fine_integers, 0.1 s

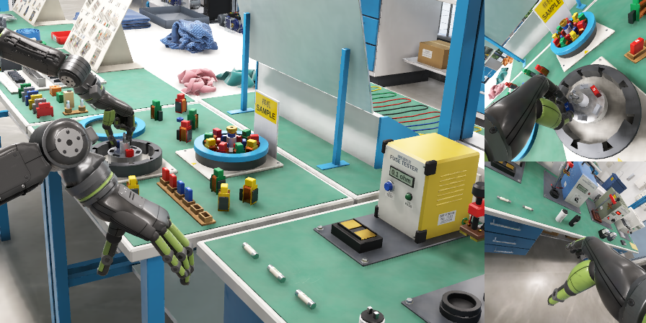R 380 -401 193, 1 0 -100, 99 -16 1, 96, tips 15 -12 123, 21 106 124, 4 106 125, -13 107 122, -28 104 102. L 369 477 60, 1 1 -100, -95 -31 -1, 7, tips 15 -32 124, 15 -62 125, 7 -45 63, -10 -43 56, -22 -41 51. Base. Camera 335 -1310 733, 18 91 -38, 98 -18 3
38033,-40053,19263,23882,20398,126,9600,1496,-1195,12309,2111,10564,12424,395,10617,12530,-1254,10668,12163,-2815,10435,10223,36893,47661,5977,-25313,18351,-6,693,1471,-3155,12389,1539,-6164,12509,661,-4533,6278,-1047,-4276,5577,-2189,-4146,5128,0,0,0

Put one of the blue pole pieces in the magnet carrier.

38037,-40049,19261,23895,20409,120,9600,1493,-1193,12310,2112,10562,12425,394,10616,12531,-1256,10666,12164,-2816,10434,10224,36909,47655,5925,-25313,18352,3,616,1518,-3049,12391,1538,-6221,12513,657,-4547,6289,-1024,-4265,5573,-2146,-4140,5133,0,0,0
